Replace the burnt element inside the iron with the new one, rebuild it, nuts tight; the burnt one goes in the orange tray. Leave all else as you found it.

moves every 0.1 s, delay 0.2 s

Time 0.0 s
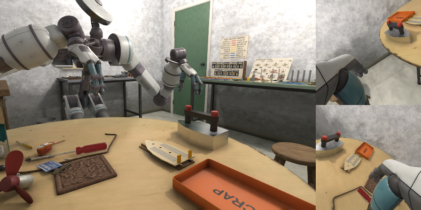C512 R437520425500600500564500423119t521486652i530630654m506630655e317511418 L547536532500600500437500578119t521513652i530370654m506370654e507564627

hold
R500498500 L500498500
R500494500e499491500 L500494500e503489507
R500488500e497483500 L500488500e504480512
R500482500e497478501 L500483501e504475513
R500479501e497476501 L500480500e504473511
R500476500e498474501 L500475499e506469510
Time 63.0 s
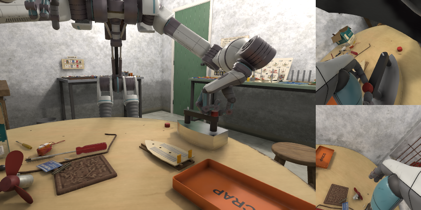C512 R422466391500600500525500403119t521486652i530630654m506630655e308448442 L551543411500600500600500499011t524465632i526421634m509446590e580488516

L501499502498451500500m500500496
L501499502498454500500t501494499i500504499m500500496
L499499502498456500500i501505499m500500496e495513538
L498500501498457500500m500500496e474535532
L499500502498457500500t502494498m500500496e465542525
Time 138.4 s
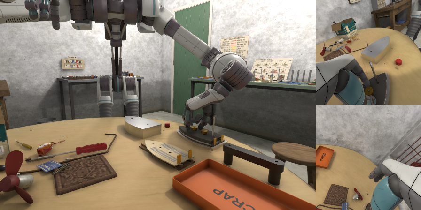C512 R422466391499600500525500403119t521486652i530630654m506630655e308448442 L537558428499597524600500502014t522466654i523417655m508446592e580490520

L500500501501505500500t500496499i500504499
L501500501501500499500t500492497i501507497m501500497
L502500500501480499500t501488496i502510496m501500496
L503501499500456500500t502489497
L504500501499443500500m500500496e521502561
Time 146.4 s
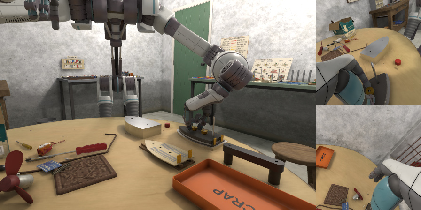C512 R422466391500600500525500403119t521486652i530630654m506630655e308448442 L537558428495596526598499521008t521463653i524423655m509446588e584487523

L503500502498456501500t502492498i501510497m500500496
L502500503498463501500t502491498i502510497m500500496
L501500503499467500500m500500496
L500500503499468500500t501491498m500499497
L500500503499469500500
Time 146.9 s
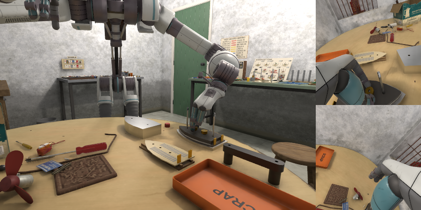C512 R421466391500600500525500403119t521486652i530630654m506630655e308448442 L538558428477596513547499588007t521462653i524423655m509446582e592481550

L499500503499469500500
L499500503499469499500
L499500503499470499500
L499500502499479499500
L500500501499491499500
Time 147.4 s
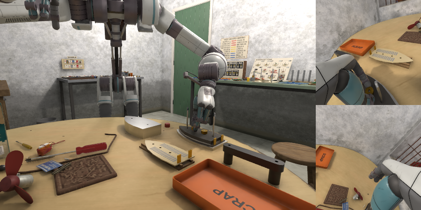C512 R422466391500600500525500403119t521486652i530630654m506630655e308448442 L538558429474596498490499600008t520462653i524423655m509445579e589485563

hold
Lt503493498i501508497
Lt502496499i500506499
L499500500500499500500t501498500i500502500
L499499501500498500500t499500500i500500501
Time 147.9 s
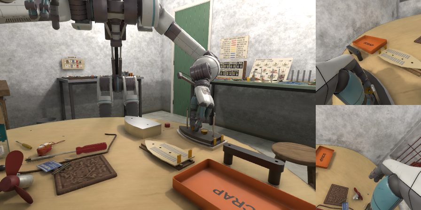C512 R422466391500600500525500403119t521486652i530630654m506630655e308448442 L538558429475597492472500596008t521462653i524423655m509445579e584492567

L500500501500497500500i500499500
Lt500501500
L499500499501509500500i500499499
L499500498501523500500t500503500i500498499
L501500497500530500500t500504500i500497499
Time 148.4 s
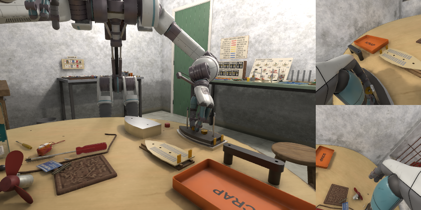C512 R422466391500600500525500403119t521486652i530630654m506630655e308448442 L538558429475597492469500595010t520463653i524421655m509445579e583493567

L502500497500532500500i500497500
L502499498500531501500m500501505e514479476
L501499498500531501500t501501500m500502509
L500499498500531501500i499499500m500502509
L500499497500533501500m499500508
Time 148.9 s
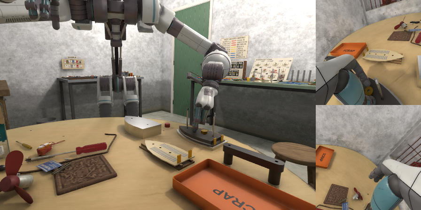C512 R422466391499600500525500403119t521486652i530630654m506630655e308448442 L538558429476597505519499598016t520467653i524417655m509445580e594479556

L499499497501537501500m499499505
L497499497501541501500m500500503
L497499497501547501500m500499502
L496500497501553500500
L495499498501558500500t500497500i500503500
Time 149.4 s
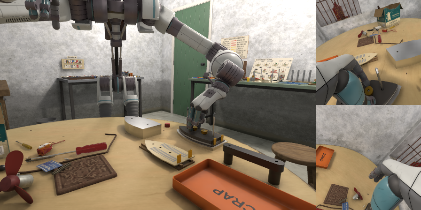C512 R422466391499600500525500403119t521486652i530630654m506630655e308448442 L537558429483597519575500566016t521467653i523416655m508446591e591482540

L496498499501560500500t500493500i500506500
L497498499502547499500i501509500e481496448
L499498499502525499500t500501500i501504500
L500499499501509499500i501505500
L500500500501503500500t500495499i500503499
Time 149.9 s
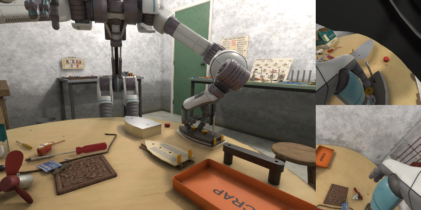C512 R422466391499600500525500403119t521486652i530630654m506630655e308448442 L537558428506597524597500474011t522464654i523421655m508446592e580485510

L501499500500489500500t501490498i501507498m500500497
L503500500500464499500t501487497i501510497m500501496
L504500500500447499500
L505500502500441500500m500500496e524496565
L505500503499443501500m500500496e524490566
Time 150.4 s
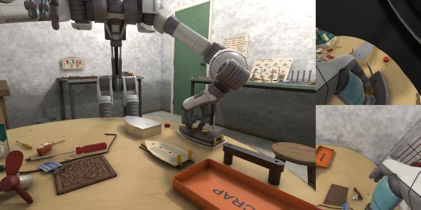C512 R421466391500600500525500403119t521486652i530630654m506630655e308448442 L537558428504597526599499489009t520463653i524423655m508446590e581485514

L504500503498449501500m500500496
L503500503498454500500t504491498m500500496
L502500503498460500500
L501500503498466500500m500500496
L501500503499468500500e499502532
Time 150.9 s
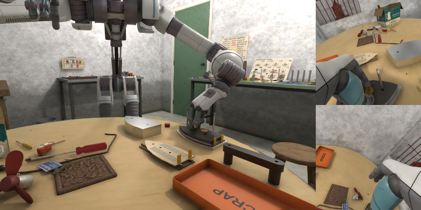C512 R422466391500600500525500403119t521486652i530630654m506630655e308448442 L537558428481596518564498577007t520462653i524423655m509446584e592481544

L500500503499468500500m500499497
L499500503499469500500
L499500503499469500500e485521526
L499500503499469500500
L499499503499472499500t502494499i501506498m500500499
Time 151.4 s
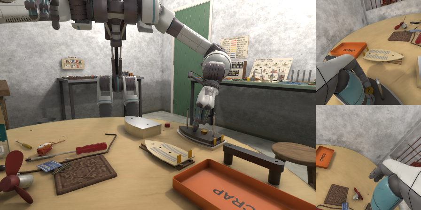C512 R422466391500600500525500403119t521486652i530630654m506630655e308448442 L538558429474597503508499600007t521462653i523423655m509445580e592482559

L499499502499483499500t500499500i500502500m500500499
L499500501500492499500t500501500i500499500m500500501
L500500500500496499500m500500501
L500500500500502499500t500501500
L500500499500516500500t500501500i500499500
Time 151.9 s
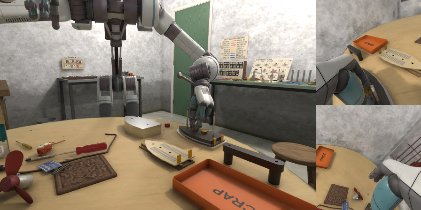C512 R421466391500600500525500403119t521486652i530630654m506630655e308448442 L538558429475596492470500595009t520462653i523421655m509445579e583493567

L500500498500528500500t500504500i499497500
L501500498500532500500i499496499
L502500498500532501500
L502500497501531501500i500498500m500500502
L501499497501531501500t501501500m500501507
